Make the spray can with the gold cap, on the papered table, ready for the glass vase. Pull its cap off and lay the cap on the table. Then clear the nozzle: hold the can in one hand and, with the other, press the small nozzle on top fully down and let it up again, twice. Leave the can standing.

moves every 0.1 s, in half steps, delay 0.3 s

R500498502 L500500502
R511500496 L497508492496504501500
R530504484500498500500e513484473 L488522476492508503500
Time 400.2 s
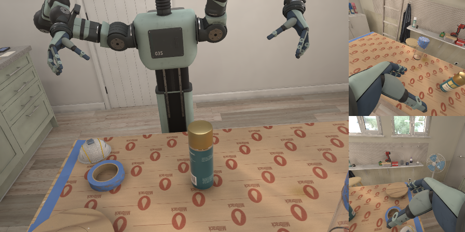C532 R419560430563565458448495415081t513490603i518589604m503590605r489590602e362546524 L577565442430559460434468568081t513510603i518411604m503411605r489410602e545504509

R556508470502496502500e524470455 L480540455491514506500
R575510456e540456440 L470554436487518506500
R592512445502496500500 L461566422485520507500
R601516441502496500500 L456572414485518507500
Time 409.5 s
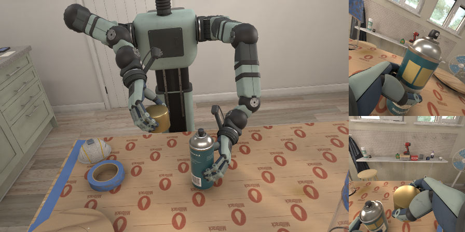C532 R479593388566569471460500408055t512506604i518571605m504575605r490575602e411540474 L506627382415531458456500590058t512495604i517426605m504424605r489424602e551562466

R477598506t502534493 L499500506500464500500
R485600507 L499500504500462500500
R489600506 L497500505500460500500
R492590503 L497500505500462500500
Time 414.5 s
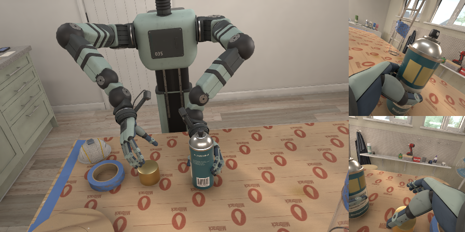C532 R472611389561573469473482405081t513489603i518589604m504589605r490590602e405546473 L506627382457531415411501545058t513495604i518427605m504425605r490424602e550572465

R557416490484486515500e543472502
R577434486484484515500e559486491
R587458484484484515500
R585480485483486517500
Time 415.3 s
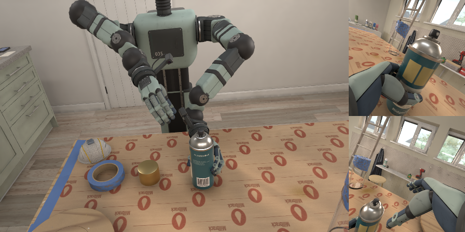C532 R496583384550578463501457410081t513489603i518589604m504589605r490590602e425536474 L506627382457531415411501545058t513495604i518427605m504425605r490424602e550572465

hold
hold
hold
R500498502
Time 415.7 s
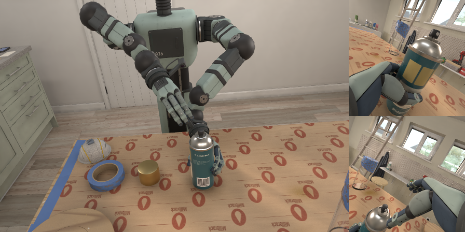C532 R501584383548579461507453412081t513489603i518589604m504589605r490590602e429537473 L506627382457531415411501545058t513495604i518426605m504425605r490424602e550572465

R502498502
hold
R500500502
hold
hold
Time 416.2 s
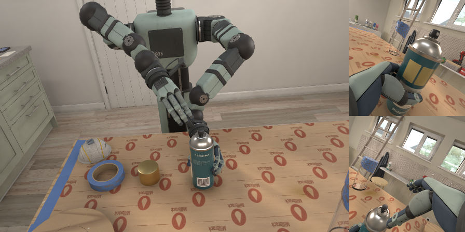C532 R502584383548579461507453412081t513489603i518589604m504589605r490590602e429537473 L506627382457531415411501545058t513495604i518427605m504425605r490424602e550572465

hold
Rt512507502i500505498m500503500
Rt536529499i502512494m500512498r499505498
Rt549554485i503524484m500526491r498514494
Rt536572468i504525482m500531484r496525485
Rt500573460i503520483m500525484r497520487
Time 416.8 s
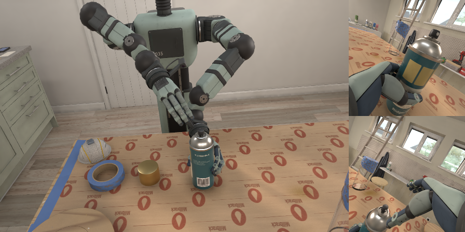C532 R502584383548579461507453412081t527497605i518594602m504593605r490591602e429537473 L506627382457531415411501545058t513495604i518426605m504425605r490424602e550572465

Rt484550470r498513490
Rt484523486m500506495r499508493
Rt494503500i498495505m500497503r499504497
Rt496490508i493473518m499471517r500485510
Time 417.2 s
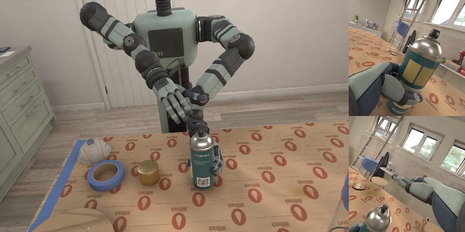C532 R502584383548579461507453412029t558580565i522617586m504626588r486615588e429537473 L506627382457531415411501545058t513495604i518426605m504425605r490424602e550572465

Rt491478511i492445522m500428510r503445515
Rt482468508i495435513m501420479r506420489
Rt473463498i499450502m502443462r505435461
Rt479472495m501478468r504469458
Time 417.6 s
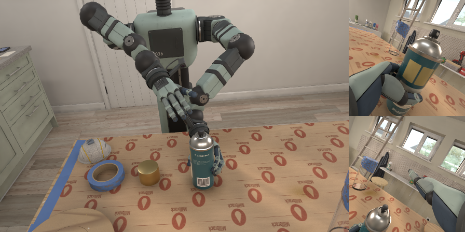C532 R502584383548579461507453412013t548580569i517602598m503609600r486610592e429537473 L506627382457531415411501545058t513495604i518426605m504425605r490424602e550572465

Rt487484495m501495487r501494476
Rt494493498r500500493
R502500502t497498499i500497499m500500496r500500498
R513506502t498498499m500500496
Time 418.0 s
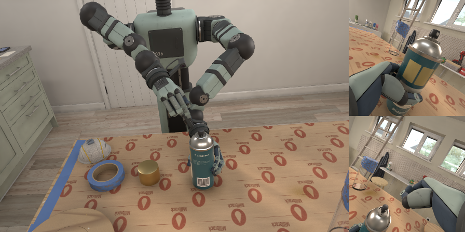C532 R502584383548579461507453412000t523542570i514544606m505537568r492534560e429537473 L506627382457531415411501545058t513495604i518426605m504425605r490424602e550572465

R527516501
R533522500
R533528500
R522528500
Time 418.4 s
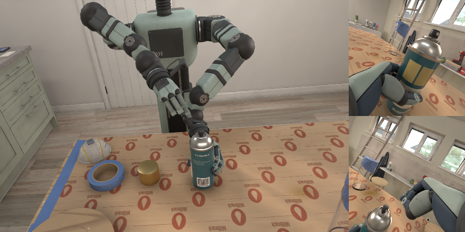C532 R504586383548579461507453412000t518538568i514540605m505537563r492534556e432539472 L506627382457531415411501545058t513495604i518426605m504425605r490424602e550572465

R511528502
R502528502
R498530502
R498532502
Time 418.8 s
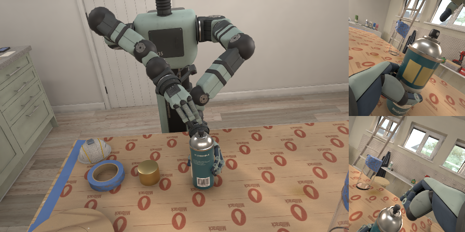C532 R510592382548579461507453412000t518537568i514540604m505537562r492534556e436543471 L506627382457531415411501545058t513495604i518427605m504425605r490424602e550572465

R496538503500500502500
R498538502i500501500
hold
R498524500i500499500
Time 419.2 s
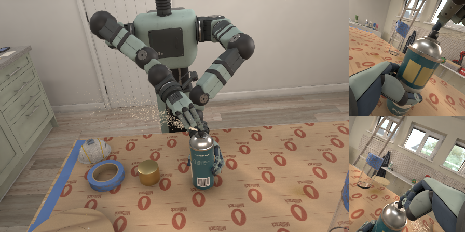C532 R510595382549577460506451413000t518537568i514540605m505537562r492534556e436545470 L506627382457531415411501545058t513495604i518426605m504424605r490424602e549572465

R498506500i500496499
R496484501 Lt502466494m500511498
R499464504i501491497
R497472507i501491497
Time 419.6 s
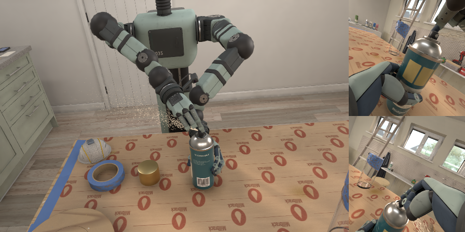C532 R510597382548578461507452412000t518537568i513547606m505537562r492534556e437546469 L506627382457531415411501545058t513495604i518427605m504425605r490424602e549572465

R497488505i501495498
R498510502i500499500
R500526502
R498534502i500502501
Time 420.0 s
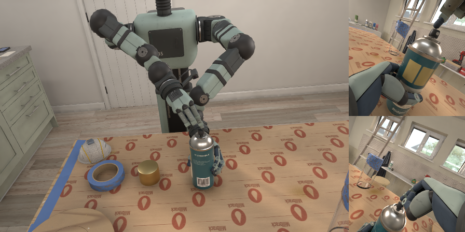C532 R509592383548579461507453412000t518537568i515538604m505537562r492534556e436543471 L506627382457531415411501545058t513495604i518427605m504425605r490424602e550572465

R496540503i500501500
R498538502
hold
R500524500
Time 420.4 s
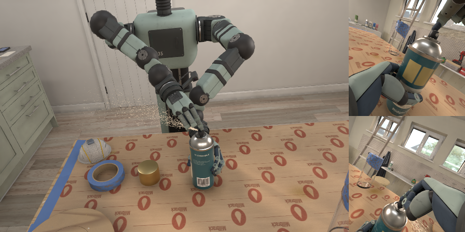C532 R510595383549577460506451413000t518537568i515540605m505537562r492534556e436545470 L506627382457531415411501545058t513495604i518427605m504425605r490424602e549572465

R500508500
R500490500i499501500
R498472502i499501500
R498462502e497488505
